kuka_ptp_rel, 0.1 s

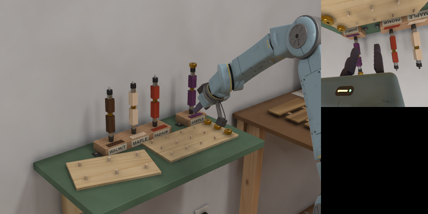R joints 35 34 24 98 -3 12 -23, 681 -168 1001, 66 0 -75, 0 100 0, 38. Torso joints 493. Base. Camera -316 831 1598, 70 -60 -39, -64 -77 1

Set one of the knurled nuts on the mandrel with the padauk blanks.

PTP_REL {A1 3.67, A2 1.28, A3 2.22, A4 0.05, A5 -0.46, A6 -0.19, A7 -2.07}
